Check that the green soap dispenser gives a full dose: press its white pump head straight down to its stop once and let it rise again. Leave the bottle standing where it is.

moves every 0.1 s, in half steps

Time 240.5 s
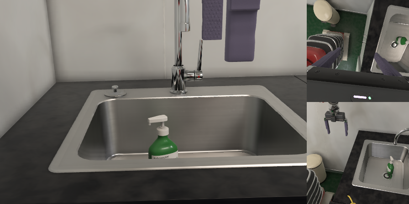C519 R517518343499600500499500600128

R500498500500500500460
R500500506502502501460
R498506516503508503460
R493514538507518505500
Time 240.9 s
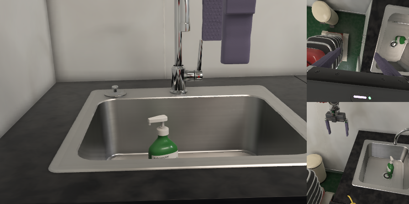C519 R517519345498600502503499600125

R487524562511528509500
R485530576514532512460
R486532581516534513460
R486530581516536513460
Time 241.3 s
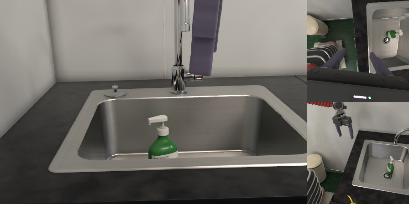C519 R514526360492599512526490596089

R486530581517536511460
R488530582517536511460
R486530581516536513460
R487530583516536513460
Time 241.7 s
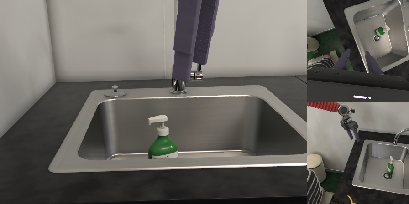C519 R511532377489596525551484585053

R487530583516536513460
R488528582517534511460
R488528580517534511461
R488528582517536511500
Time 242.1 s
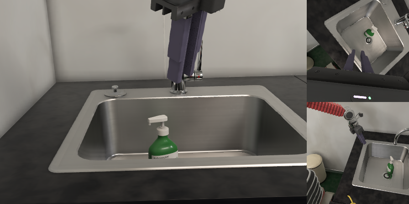C519 R509539393489592538571481567017

R489530582516536513500
R489528582516536513500
R489528582517536511500
R490528580517536511500
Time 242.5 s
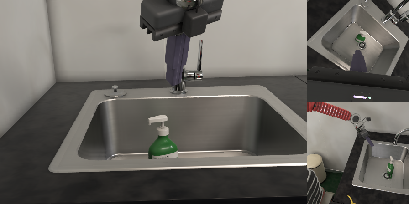C519 R507545410493587549588482545000

R490528580517536511500
R492526581517536511500
R490528580519536512500
R492528581519536512500
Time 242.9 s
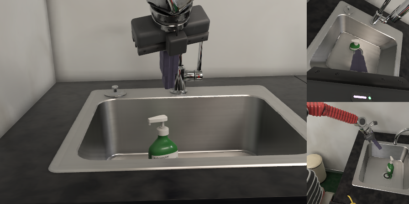C519 R505552426500580560597486519000

R490526580516536513500
R491526579516536513500
R491526579517536511500
R493526573518532510500
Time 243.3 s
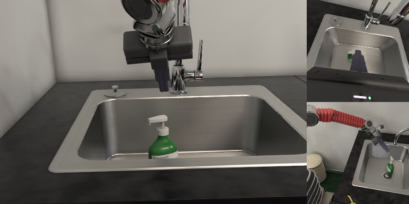C519 R503558443509574566600494493000

R494520567515530511500
R496514550511524509500
R497510533508516506500
R499502519
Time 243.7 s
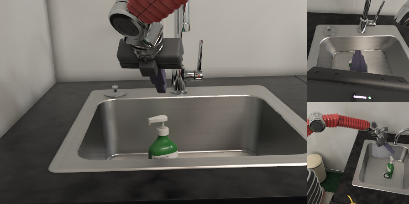C519 R503561452516570570598500478000

hold
hold
hold
hold
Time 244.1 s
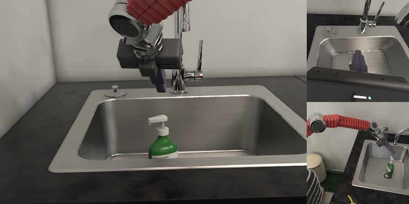C519 R503561452516570570598500478000

hold
hold
hold
R500496500
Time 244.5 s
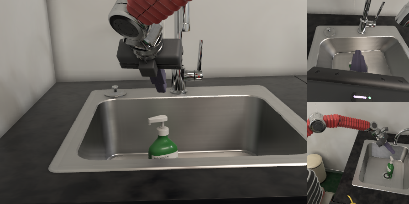C519 R503561452516570570598500478000

hold
hold
hold
R500502500
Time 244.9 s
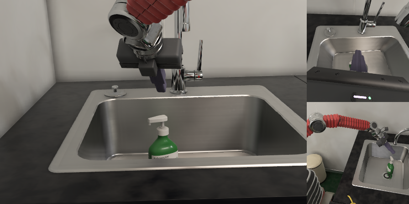C519 R503561452516570570598500478000

R500516500
R501532498
R501546498
R501550498
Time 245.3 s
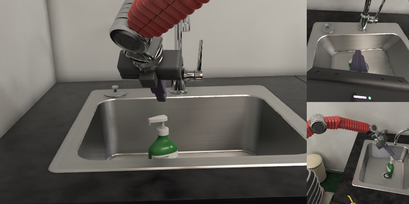C519 R503568452516570570598500478000

R500548500
R502540501
R502526501
R501518498
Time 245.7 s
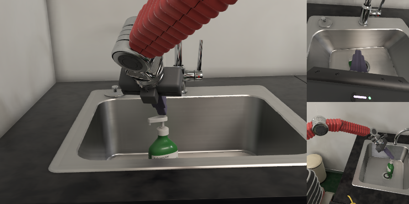C519 R503576452516570570598500478000

R502516496
R502518496
R504524495
R504530495
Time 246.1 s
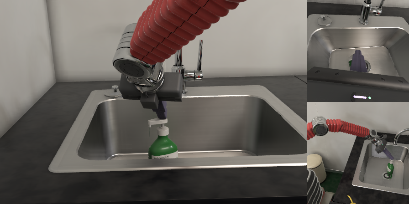C519 R503578452515569571598500478000

R505534493
R505540493
R505542493
R507544494
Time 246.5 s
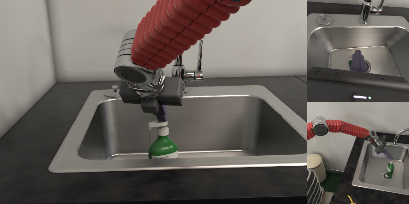C519 R503580451515568572598501478000

R508544492
R508546492
R508548492
R508550490492502499500
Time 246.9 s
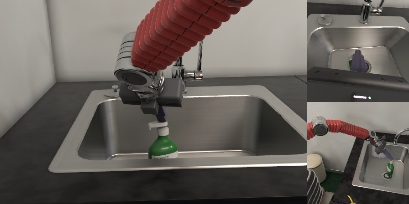C519 R503580451515567573598501479000

R508552490
hold
R510554491
hold
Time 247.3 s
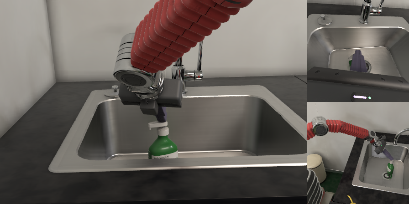C519 R503580451515567573598501478000

hold
hold
hold
hold
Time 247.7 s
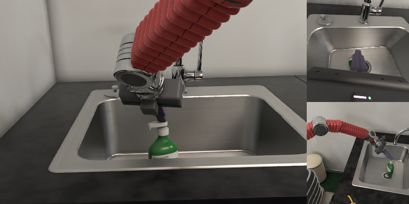C519 R503580451515567573598501478000

R508546492
R508536492
R506516496
R504492500491500501540
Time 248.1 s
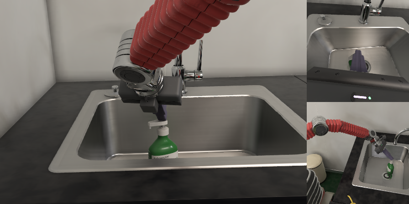C519 R503579451516568572598501478000

R501464498493500501540
R497436497496500500540
R496414490498500499540
R495406481498502499540
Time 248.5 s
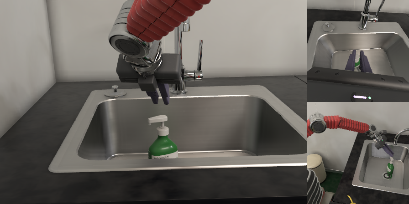C519 R502568450516569571598500478016

R493410469497502501540
R491416459497500501540
R490424446500500500540
R491436440500500500540
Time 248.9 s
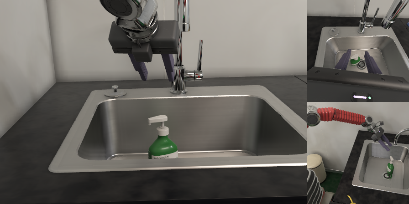C519 R500550441516569570598500478056

R491456449500500500540
R495474465498500499540
R496490483498500499540
R500496496500500500540
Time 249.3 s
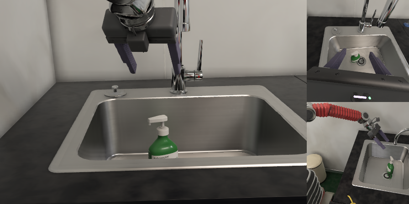C519 R499545435516570570598500478092

R500498500500500500540
hold
hold
hold
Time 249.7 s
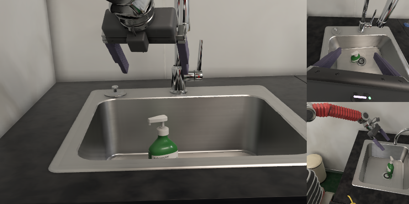C519 R499545435516570570598500478127

hold
hold
hold
hold
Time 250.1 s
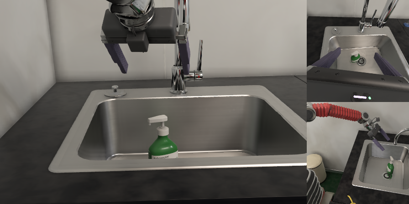C519 R499545435516570570598500478128

hold
hold
hold
hold
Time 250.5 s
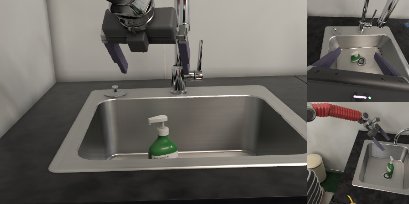C519 R499545435516570570598500478128

hold
hold
hold
hold
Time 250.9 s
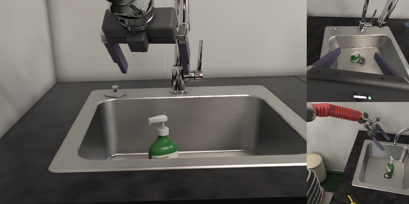C519 R499545435516570570598500478128

done
